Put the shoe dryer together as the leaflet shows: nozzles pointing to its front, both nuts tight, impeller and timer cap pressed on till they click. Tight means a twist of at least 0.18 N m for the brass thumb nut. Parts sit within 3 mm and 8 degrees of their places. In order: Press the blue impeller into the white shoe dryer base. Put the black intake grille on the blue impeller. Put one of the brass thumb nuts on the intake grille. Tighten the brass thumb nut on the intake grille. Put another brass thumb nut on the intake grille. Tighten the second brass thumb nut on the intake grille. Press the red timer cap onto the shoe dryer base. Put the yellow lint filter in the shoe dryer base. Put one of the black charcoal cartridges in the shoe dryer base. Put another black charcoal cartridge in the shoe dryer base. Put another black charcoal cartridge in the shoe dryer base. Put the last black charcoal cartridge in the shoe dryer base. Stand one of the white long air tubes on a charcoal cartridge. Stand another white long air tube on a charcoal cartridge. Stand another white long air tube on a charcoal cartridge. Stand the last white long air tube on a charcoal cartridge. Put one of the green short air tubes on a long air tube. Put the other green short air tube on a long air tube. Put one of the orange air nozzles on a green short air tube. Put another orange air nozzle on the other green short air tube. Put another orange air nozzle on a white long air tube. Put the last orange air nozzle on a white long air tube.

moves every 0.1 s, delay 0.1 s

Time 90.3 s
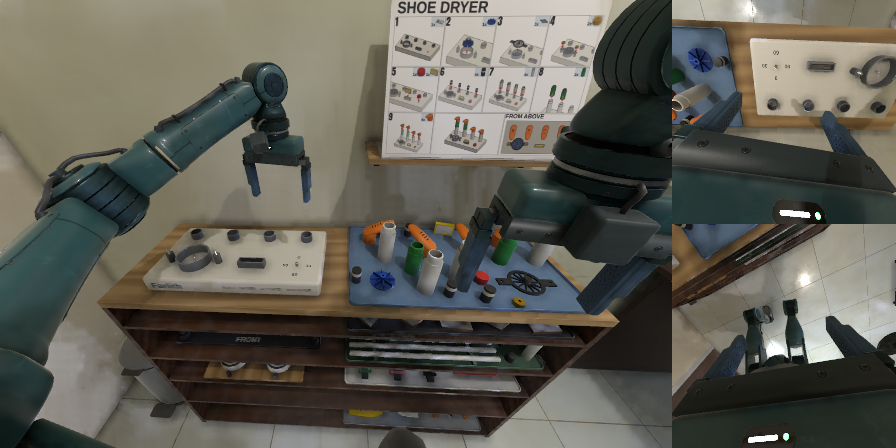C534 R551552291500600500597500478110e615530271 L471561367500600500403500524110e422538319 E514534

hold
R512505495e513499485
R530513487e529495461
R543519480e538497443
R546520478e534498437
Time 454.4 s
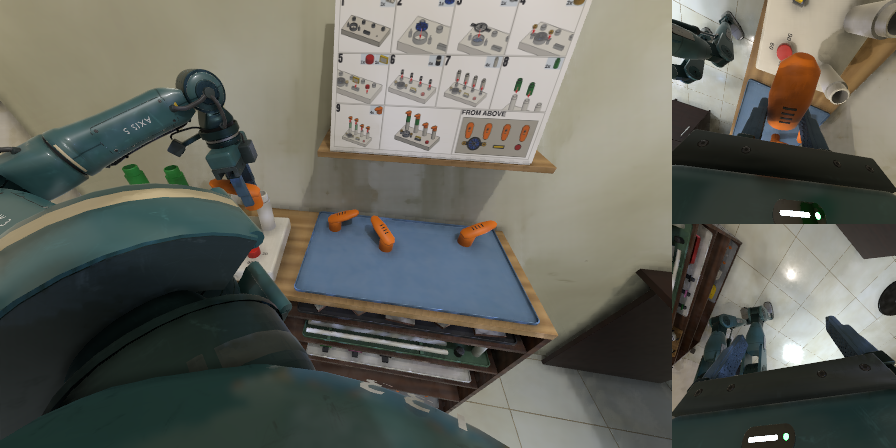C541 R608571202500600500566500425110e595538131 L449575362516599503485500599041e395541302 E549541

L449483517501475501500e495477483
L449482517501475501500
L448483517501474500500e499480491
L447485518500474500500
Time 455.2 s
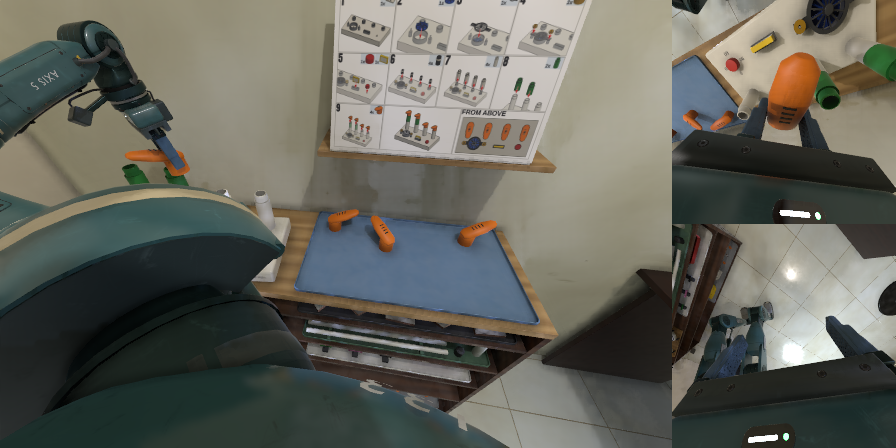C541 R608571202500600500566500425110e595538131 L405561376511599513422500563041e394528297 E549541

L447496519500474501500e507497520
L447499519500475501500
L448503519500476501500
L451507519500477501500
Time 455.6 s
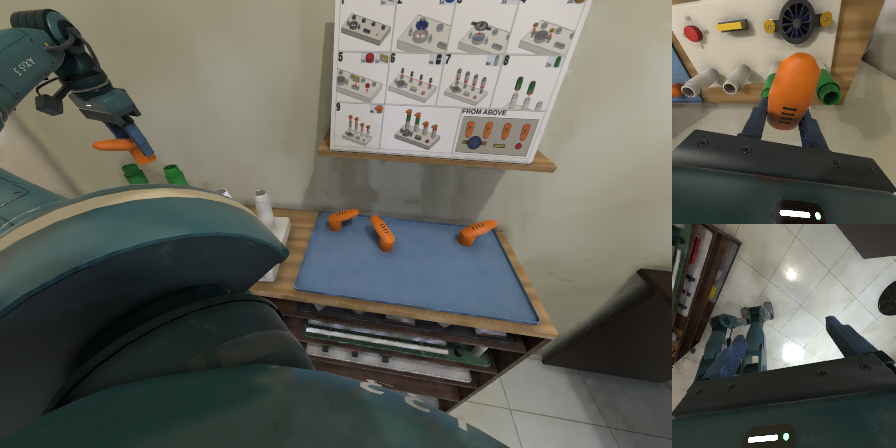C541 R608570202500600500566500425110e595538131 L385559383506599515406501534041e397526304 E549541

L464512514500482501500
L477513509500488501500
L488508505
hold
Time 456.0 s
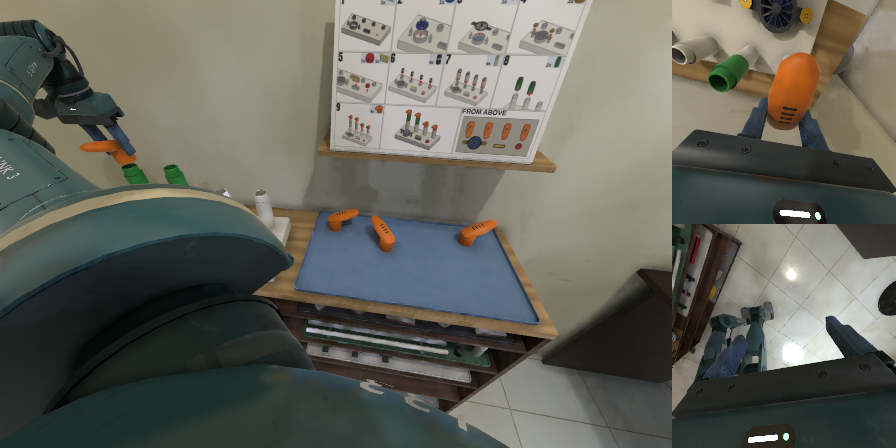C541 R608570202500600500566500425110e595538131 L368564389502599516400501507041e403526316 E549541

hold
hold
L501504500
L501508500
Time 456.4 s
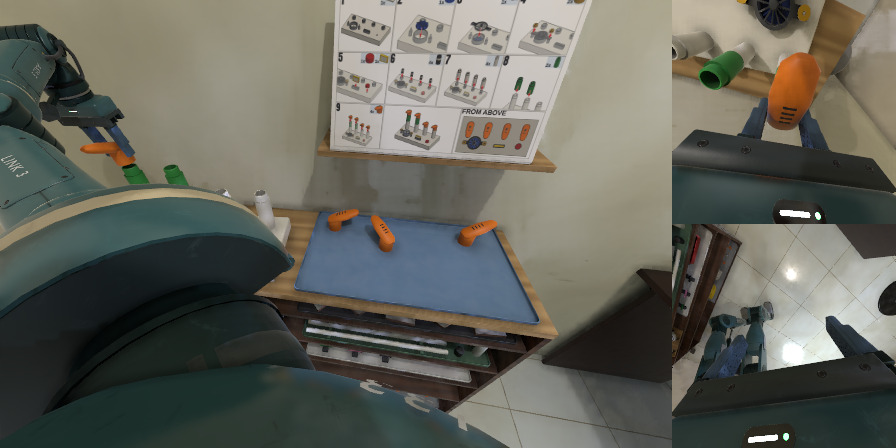C541 R608570202500600500566500425110e595538131 L368564389501599516400500507041e403526316 E549541

L500510500
L500510500
L501509500
L501509500
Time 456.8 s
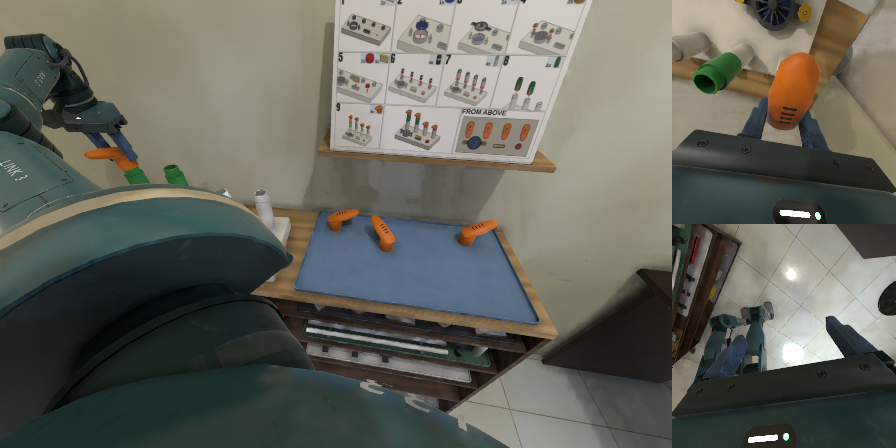C541 R608570202500600500566500425110e595538131 L368568389501599516400500507041e402528315 E549541

L500509500
L500509500
L500506500
L500503500
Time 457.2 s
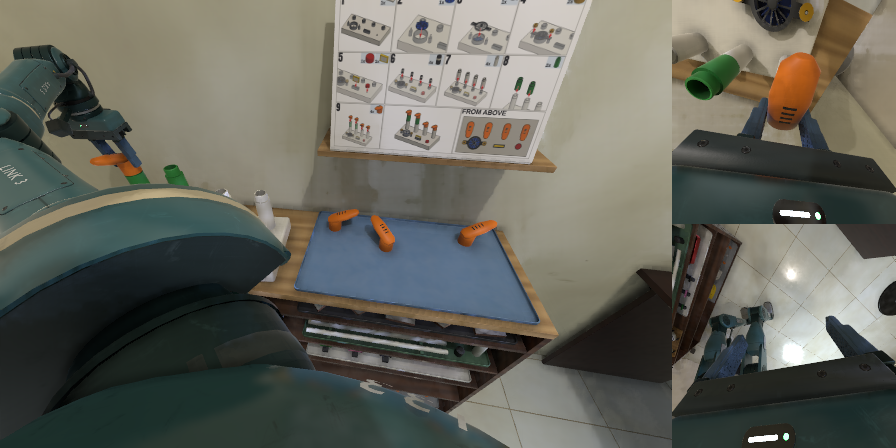C541 R608570202500600500566500425110e595538131 L368572389502599516400500507041e401529314 E549541

hold
hold
L499496501
L499489500
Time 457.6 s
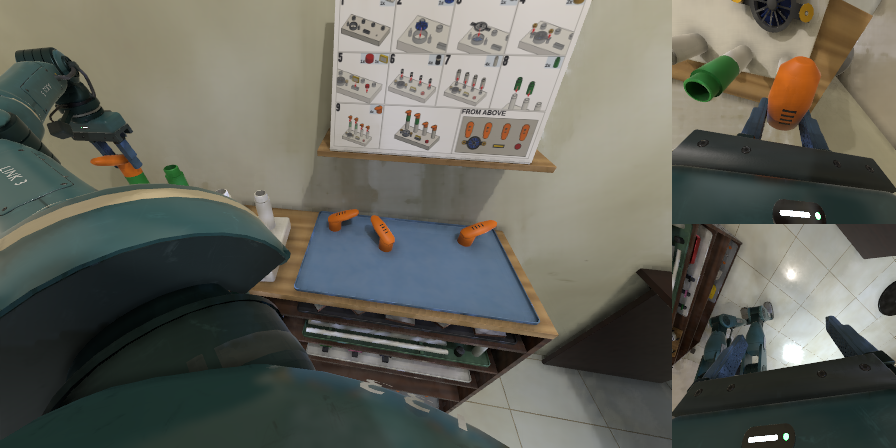C541 R608571202500600500566500425110e595538131 L368572389501599516400500507041e401529314 E549541

L500485500
L501486500
L500489500
L500492500
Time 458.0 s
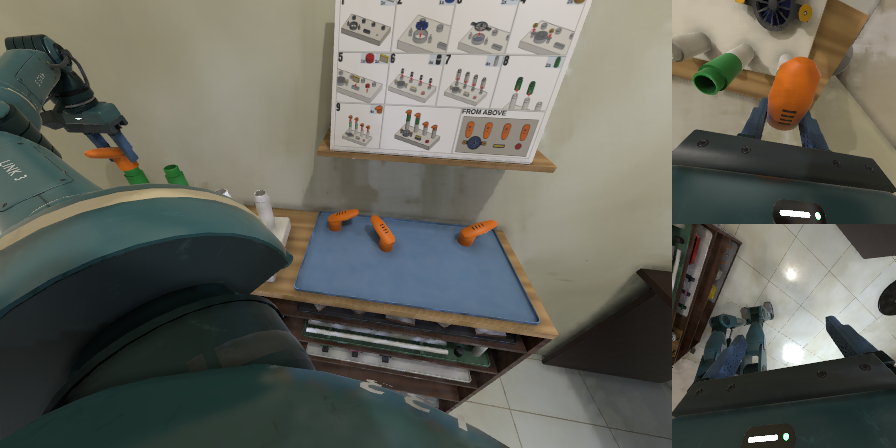C541 R608570202500600500566500425110e595538131 L368567389501599516400500507041e402527315 E549541

hold
L500498500
hold
L500500500
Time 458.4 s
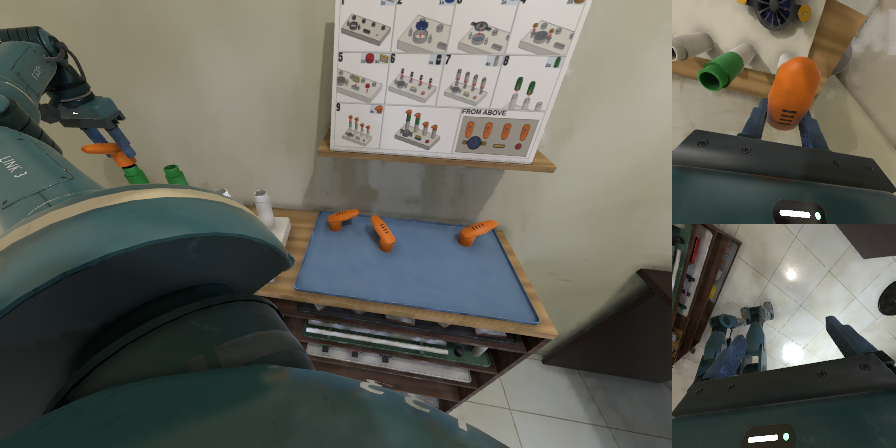C541 R608570202500600500566500425110e595538131 L368565389501599516400500507041e403526316 E549541

L500501500
L500503500501501499500
L499505501501503499500
L500506500
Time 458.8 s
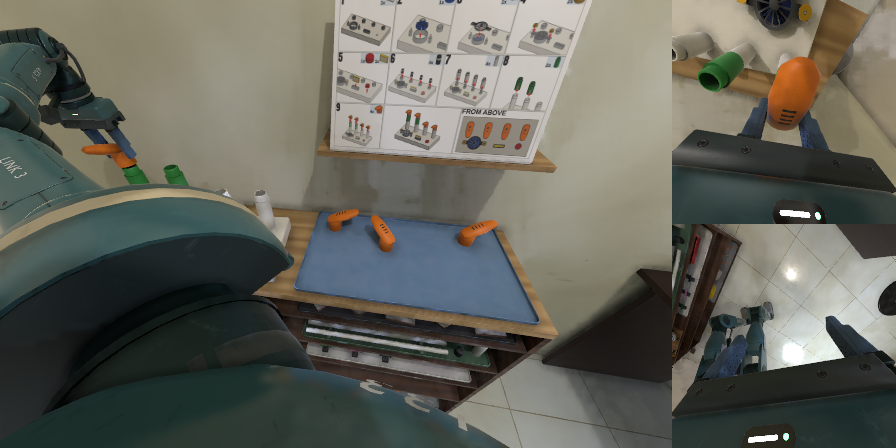C541 R608570202500600500566500425110e595538131 L368566389502599517400501508041e403526315 E549541

L501507500
L501504500
L500501502
L499500502
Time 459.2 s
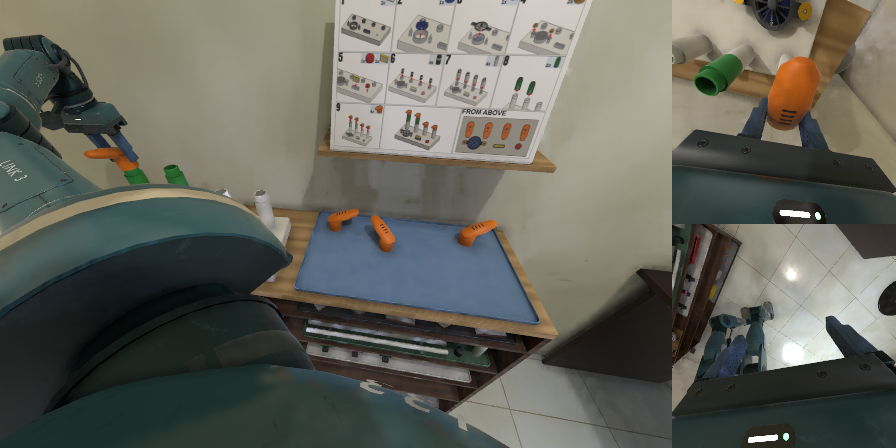C541 R608570202500600500566500425110e595538131 L368568389503599517400501510041e402528315 E549541

L498500500
hold
L499500498
L500500498
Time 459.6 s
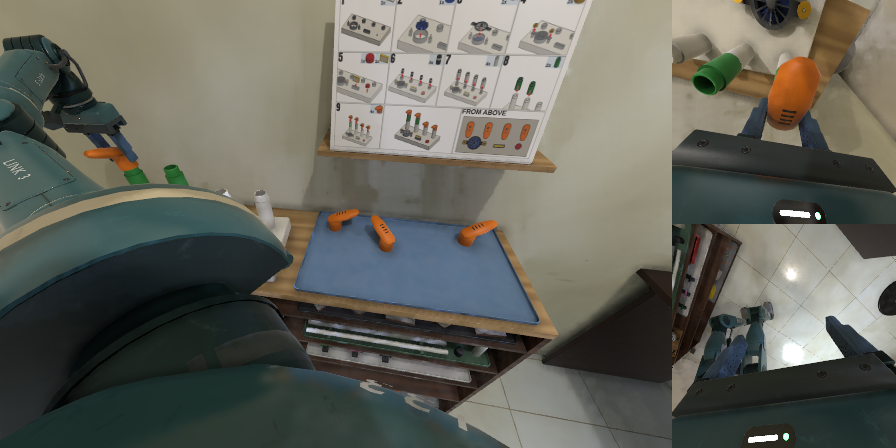C541 R608570202500600500566500425110e595538131 L368568389503599517400501510041e402528315 E549541

L501500499
L502500500
L502500501
hold
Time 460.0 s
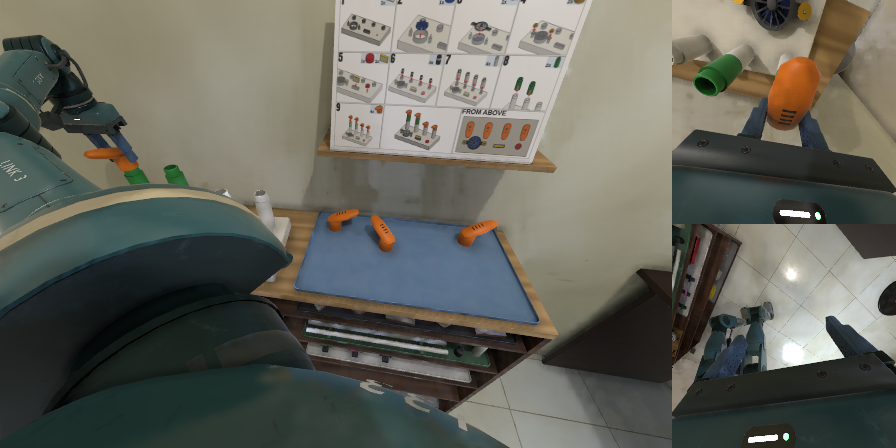C541 R608570202500600500566500425110e595538131 L368568389503599517400501510041e402528315 E549541

L499500500
L499501500
L500502500
L500505501
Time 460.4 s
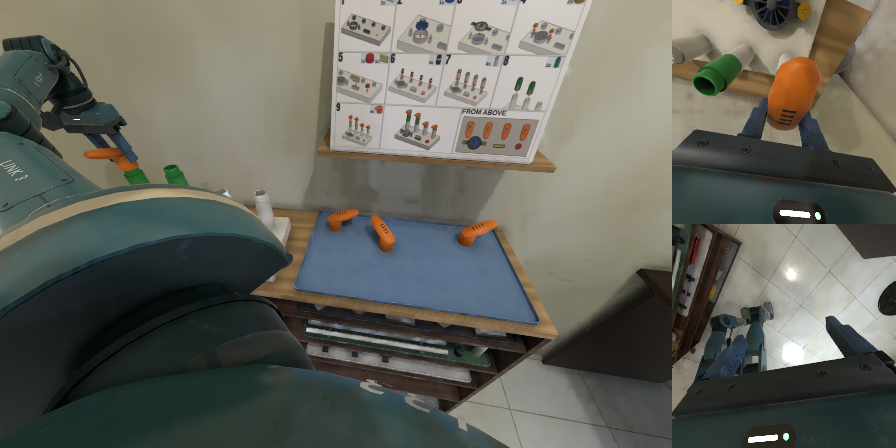C541 R608570202500600500566500425110e595538131 L368568389503599517400501510041e402528315 E549541

L500508500
L500509500
L500509500
L500506500
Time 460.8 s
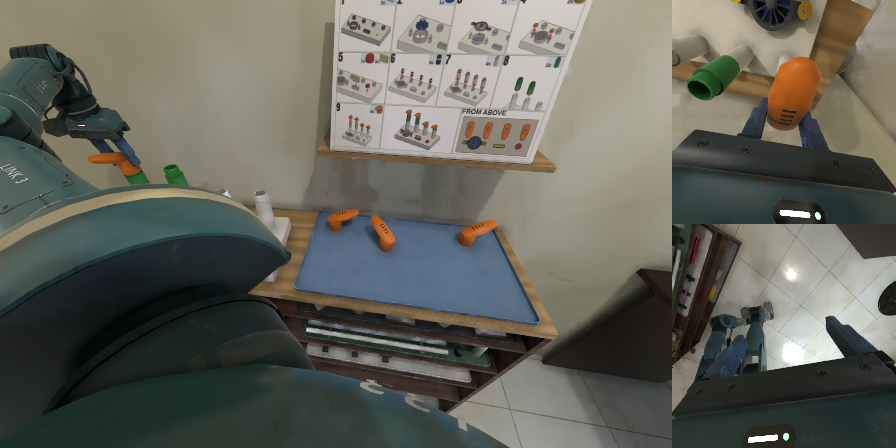C541 R608570202500600500566500425110e595538131 L368571389503599517400501510041e402529314 E549541

L500503500
hold
hold
L500502500500500500514
L501501500
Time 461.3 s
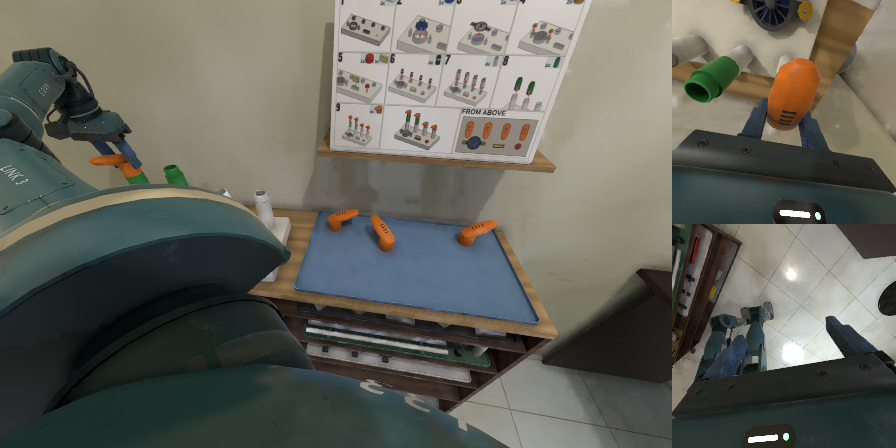C541 R608571202500600500566500425110e595538131 L368572389503598517400501510041e401529314 E549541

Le499504499
L500498500
L500499500
hold
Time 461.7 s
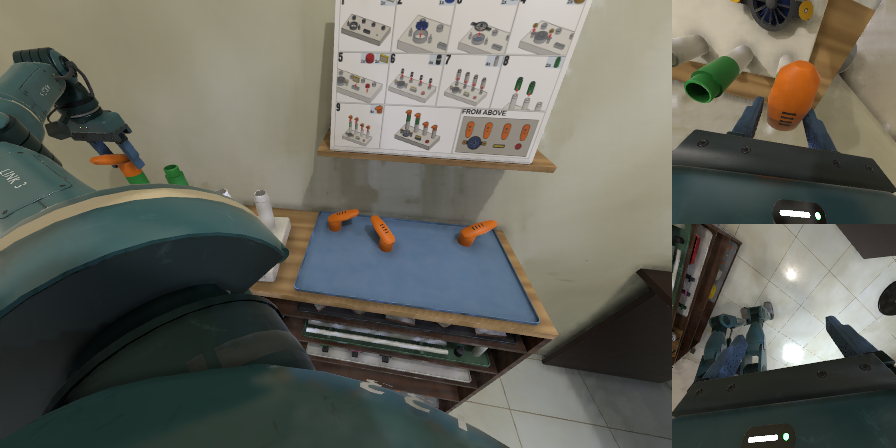C541 R608570202500600500566500425110e595538131 L368572389503598517400501510055e401530314 E549541

hold
hold
L500490499
L500479497
L499471494
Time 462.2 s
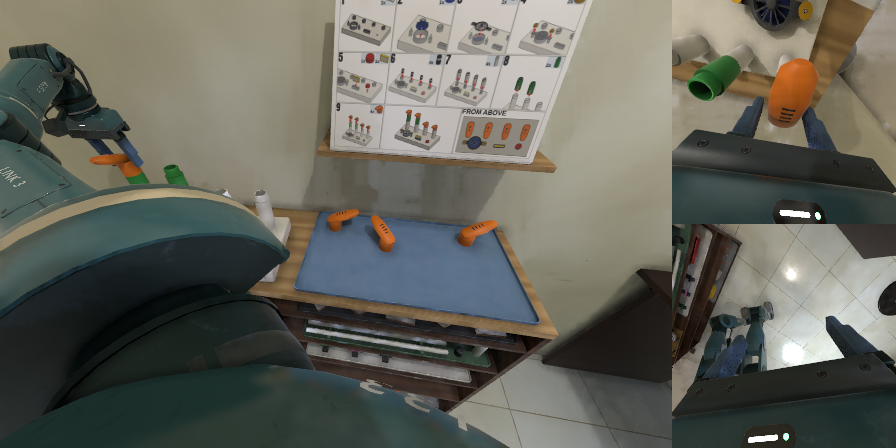C541 R608570202500600500566500425110e595538131 L368568389503598517400501510055e401528314 E549541

L500468494
L505472495500503500500
L514479497499507500507
L527487496499514501500
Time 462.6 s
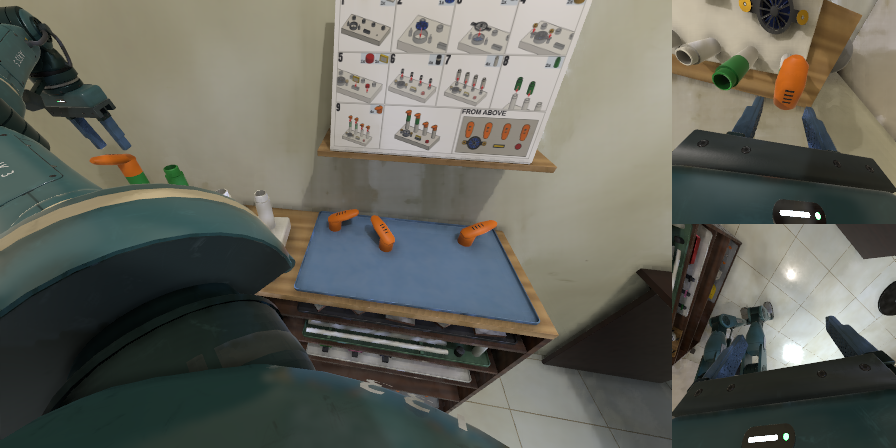C541 R608570202500600500566500425110e595538131 L371557387503599516401501514058e402523313 E549541

L539494494498521501500
L546503490497525501500e489507482
L551510489496527501500e491504484
L552515487495527502500e494498485
